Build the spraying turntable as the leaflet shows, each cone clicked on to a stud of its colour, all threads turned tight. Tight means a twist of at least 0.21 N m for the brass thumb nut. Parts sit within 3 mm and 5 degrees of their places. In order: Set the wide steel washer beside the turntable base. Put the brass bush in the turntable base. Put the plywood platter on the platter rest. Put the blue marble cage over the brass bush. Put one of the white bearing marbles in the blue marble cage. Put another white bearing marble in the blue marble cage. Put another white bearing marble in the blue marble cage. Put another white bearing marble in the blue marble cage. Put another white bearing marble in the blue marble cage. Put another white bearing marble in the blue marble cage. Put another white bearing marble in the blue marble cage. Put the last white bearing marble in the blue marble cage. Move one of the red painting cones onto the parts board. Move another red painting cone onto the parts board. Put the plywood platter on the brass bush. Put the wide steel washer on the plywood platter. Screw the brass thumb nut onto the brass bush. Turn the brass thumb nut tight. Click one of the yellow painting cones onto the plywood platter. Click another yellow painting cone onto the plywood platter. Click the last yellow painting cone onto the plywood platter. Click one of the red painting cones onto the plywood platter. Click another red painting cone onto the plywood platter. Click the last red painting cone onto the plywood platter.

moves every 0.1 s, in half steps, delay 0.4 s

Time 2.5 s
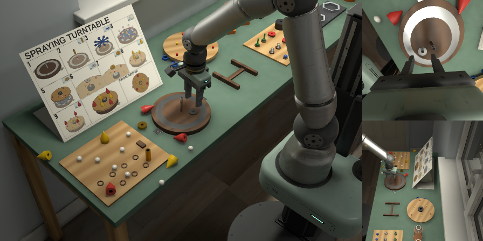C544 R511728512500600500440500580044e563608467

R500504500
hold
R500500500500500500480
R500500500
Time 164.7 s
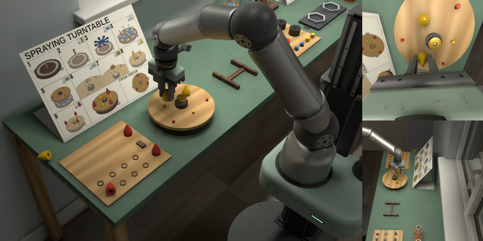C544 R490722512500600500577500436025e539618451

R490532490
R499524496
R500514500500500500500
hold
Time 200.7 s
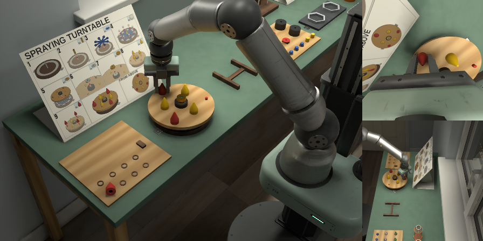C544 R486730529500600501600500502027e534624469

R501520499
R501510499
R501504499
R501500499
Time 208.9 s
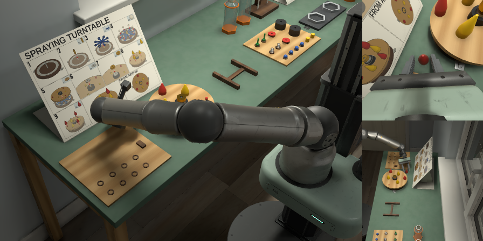C544 R463740509527571565592500462042e511660420

R499504496440500524500
R499504496439500526500
R497502494443500524500
R496500496456500520500
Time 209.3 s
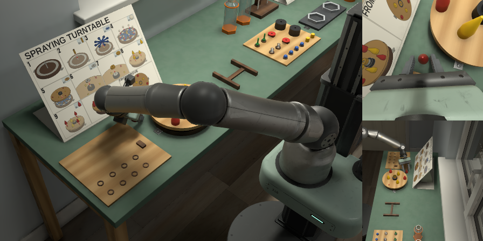C544 R463741509521584551592500462042e513652426

R499500499469500513500
hold
R500500500496500501500
hold
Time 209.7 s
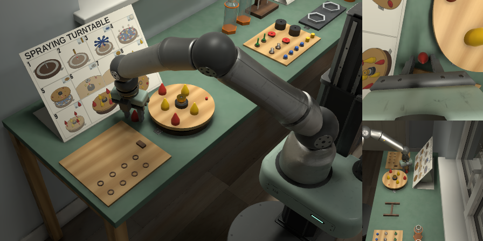C544 R463741508503600507592500462042e520635454

hold
hold
R500502500500500500460
R500502500500500500460
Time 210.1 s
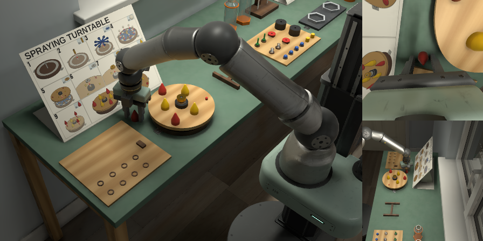C544 R463741508500600500592500462042e521634458

R500500500500500500473
hold
hold
hold
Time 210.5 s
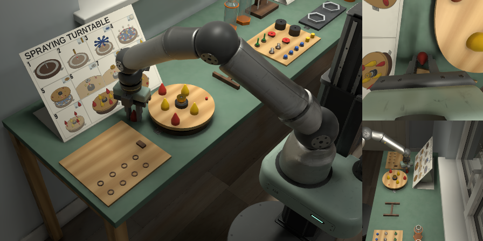C544 R463741508500600500592500462026e521634458

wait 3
R506470500
R517436503
R539414509
R561412514
R584424519
R599444522
R608470523
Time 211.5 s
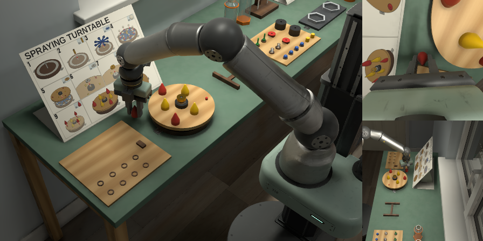C544 R464734508500600500592500462025e525630458

R615490525
R618500525
R618500525
R613506525
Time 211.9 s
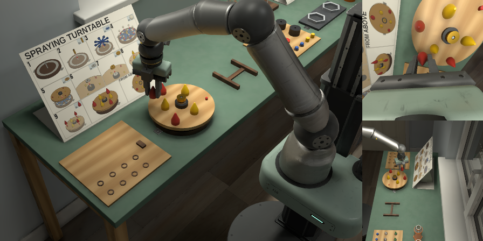C544 R482718512499600500592501462025e541617457

R603512523
R566524514
R531532506
R508522503
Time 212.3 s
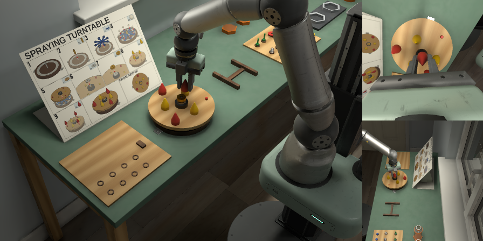C544 R511717518499600500592501462025e561608460

hold
hold
hold
hold
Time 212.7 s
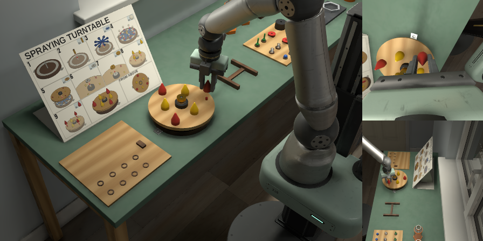C544 R523722521500600500592500462025e564607462

R496516496
R493532490
R495532491
R500524497
R500514500
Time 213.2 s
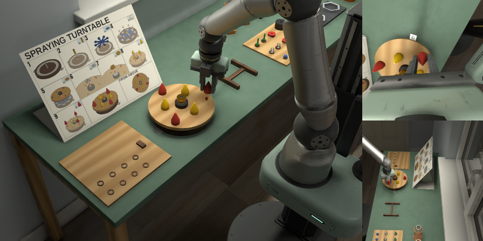C544 R524722521500600500592500462025e563608462

hold
hold
hold
R500512500
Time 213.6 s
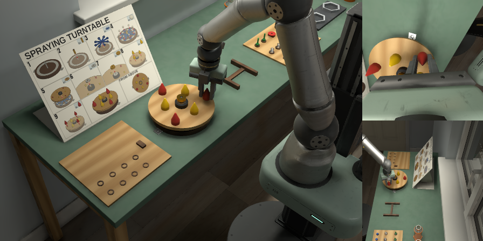C544 R523729520500600500592500462025e558609463

R500524500
R501526499
R500530497
R502530496
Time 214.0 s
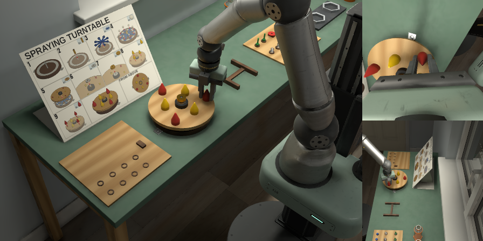C544 R523729520500600500592500462025e558610463

R502530496
R502530496
hold
R502520496
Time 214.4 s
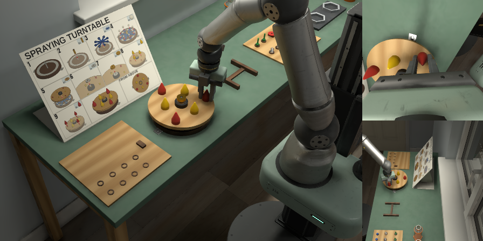C544 R522731520499600501592501462026e556610463

R502510496
R502504496
R503500497
R501500499
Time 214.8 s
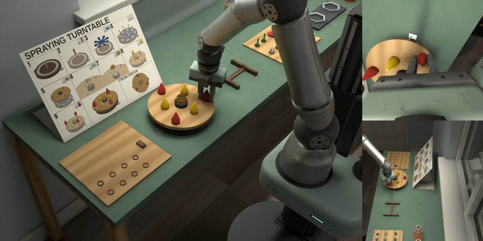C544 R522731520498600501592502462026e556610463

hold
hold
R500500500
R500498500
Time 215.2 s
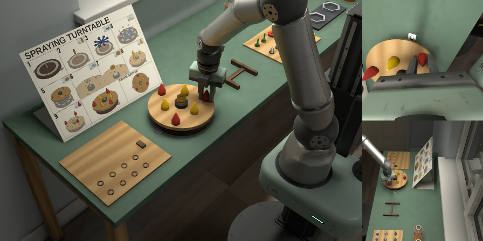C544 R523731520500600501592500461025e556610463

R500498500499500501500
R500498500499500501512
hold
hold
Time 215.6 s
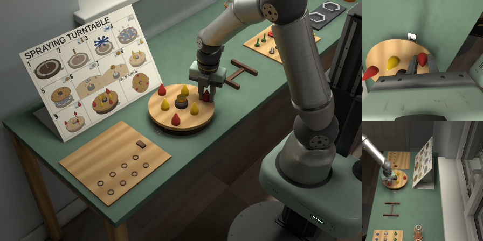C544 R523731520500600501592500462025e556610463

hold
hold
hold
R500470500
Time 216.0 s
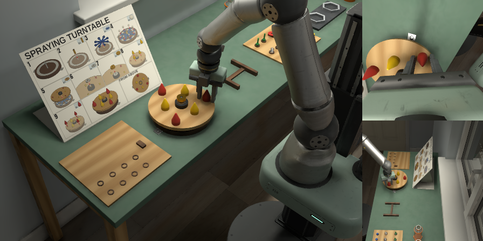C544 R523731520500600500592500462037e556610463

R497436500500500500540
R484414498500500500540
R465408498500500500540
R439418497500500500532
R421438498
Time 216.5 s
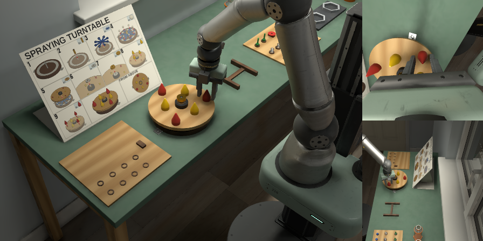C544 R522724520500600500592500462058e562608462

R431460497
R456476498
R477488500
hold
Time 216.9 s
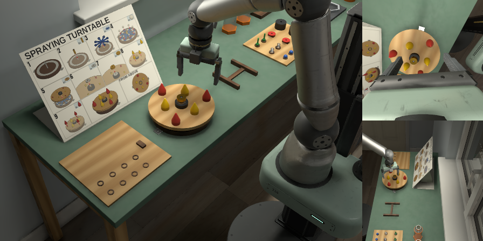C544 R510706520500600500592500462109e565607459

hold
hold
hold
hold
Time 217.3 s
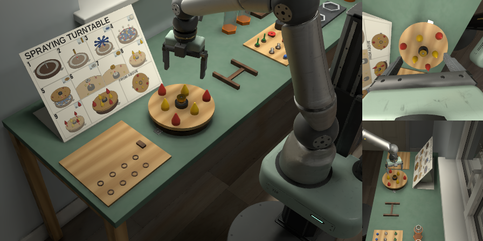C544 R504702519500600500592500462109e561608459

hold
hold
hold
hold
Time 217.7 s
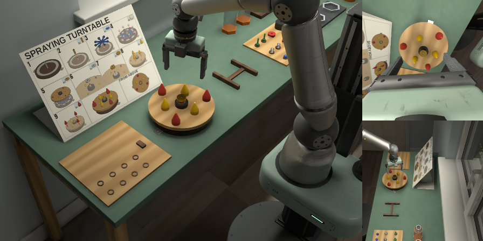C544 R504702519500600500592500462109e561608459

hold
hold
hold
hold
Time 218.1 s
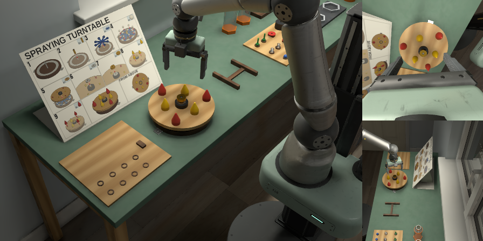C544 R504702519500600500592500462109e561608459

done
